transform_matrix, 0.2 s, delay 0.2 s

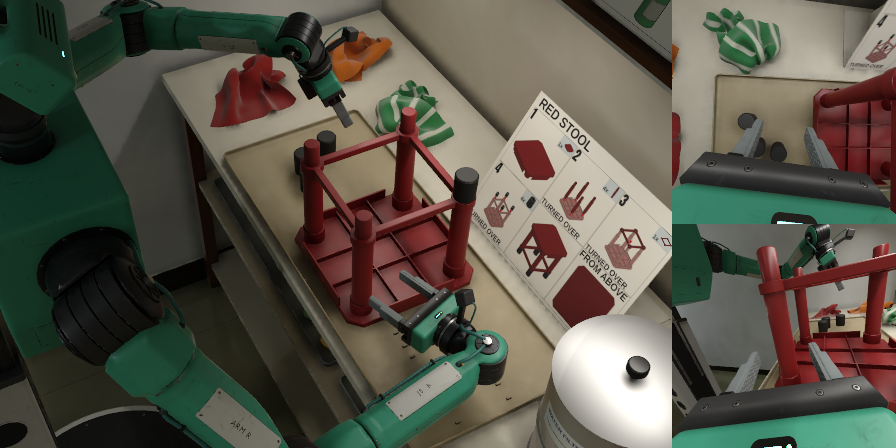R 557 -169 123, -32 95 0, 95 32 0, 71. L 672 241 188, 38 -9 -92, -14 -99 4, 61. Base. Camera -1 -1039 1378, 32 61 -73, 89 -46 0
right matrix: -0.002 0.947 -0.320 0.557 -0.003 0.320 0.947 -0.169 1.000 0.003 0.002 0.123; gripper: 0.071
left matrix: 0.916 -0.144 0.375 0.672 -0.120 -0.989 -0.087 0.241 0.384 0.035 -0.923 0.188; gripper: 0.061
base: 0.000 0.000 0.000

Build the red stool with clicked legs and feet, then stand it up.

right matrix: -0.001 0.947 -0.321 0.557 -0.003 0.321 0.947 -0.169 1.000 0.002 0.002 0.123
left matrix: 0.908 -0.096 0.408 0.672 -0.084 -0.995 -0.046 0.306 0.410 0.008 -0.912 0.116
